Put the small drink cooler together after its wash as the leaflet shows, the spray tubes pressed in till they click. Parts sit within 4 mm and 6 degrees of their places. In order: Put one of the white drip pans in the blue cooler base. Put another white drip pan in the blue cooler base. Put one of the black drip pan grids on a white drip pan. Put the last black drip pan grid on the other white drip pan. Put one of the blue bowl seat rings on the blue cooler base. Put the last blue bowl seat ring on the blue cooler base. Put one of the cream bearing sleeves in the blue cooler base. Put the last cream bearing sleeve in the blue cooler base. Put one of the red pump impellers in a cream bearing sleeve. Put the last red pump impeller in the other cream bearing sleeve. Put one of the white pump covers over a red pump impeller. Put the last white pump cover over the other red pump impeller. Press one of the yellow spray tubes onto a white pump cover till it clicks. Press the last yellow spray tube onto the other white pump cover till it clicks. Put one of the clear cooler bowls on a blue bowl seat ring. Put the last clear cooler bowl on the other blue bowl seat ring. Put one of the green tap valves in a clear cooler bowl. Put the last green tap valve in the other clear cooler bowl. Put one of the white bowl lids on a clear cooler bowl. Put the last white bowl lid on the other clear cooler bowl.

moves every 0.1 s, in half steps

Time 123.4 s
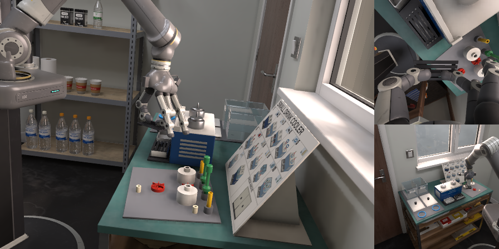C518 R482584522498599489579495438020t500476658i530608669m500519660r470603672e412463569

R495450554497442503500
R499458553498442501500
R503464554498440501500
R505472555498440501500e467482500
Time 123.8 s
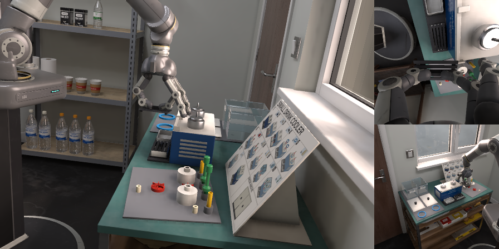C518 R482575534503599487598495481020t500476658i530603672m500519660r470603672e401455567

R507482553496442501500e475486502
R511492554496442499500e483490496
R511500554498442500500e487494495
R511506554498442500500
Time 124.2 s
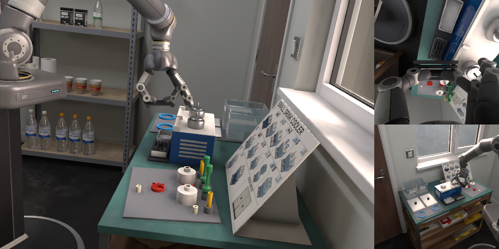C518 R485574546509599487596495526020t500476658i530603672m500519660r470603672e396453567

R514508553499440498500
R514510553499440498500
R514510553499442498500
R512510552499442498500
